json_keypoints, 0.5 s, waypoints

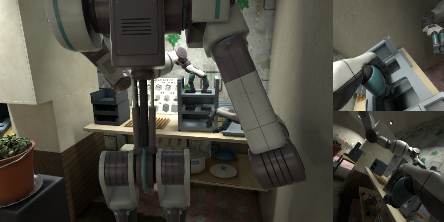R 378 -298 855, 45 47 -76, 53 54 65, 19, tips 21 38 153, 30 78 154, 6 77 154. L 673 -265 987, -1 -3 -100, 17 98 -3, 26, tips 22 -35 153, 30 -81 155, 5 -82 155. Base. Camera -726 -71 1253, 96 1 -27, 0 -100 -3
{"right": {"points": [323.5, -353.6, 945.8, 367.6, -308.2, 842.0, 388.1, -287.2, 867.1], "thumb": [21.4, 38.4, 152.8], "index": [29.6, 77.6, 154.3], "middle": [6.1, 77.2, 154.5]}, "left": {"points": [674.1, -261.0, 1107.2, 676.7, -241.8, 986.6, 668.8, -287.3, 988.0], "thumb": [21.6, -35.1, 152.7], "index": [30.2, -81.3, 154.8], "middle": [5.2, -81.8, 154.9]}, "base": [0.0, 0.0, 0.000]}

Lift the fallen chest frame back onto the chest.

{"right": {"points": [331.3, -332.9, 958.7, 365.4, -306.4, 845.1, 391.9, -286.8, 864.0], "thumb": [21.3, 38.5, 152.8]}, "left": {"points": [674.2, -261.1, 1106.2, 676.9, -240.6, 985.6, 668.6, -288.4, 987.0], "thumb": [21.6, -33.9, 152.7], "index": [30.0, -82.4, 154.8], "middle": [5.3, -82.9, 154.9]}, "base": [0.1, 0.1, 0.000]}
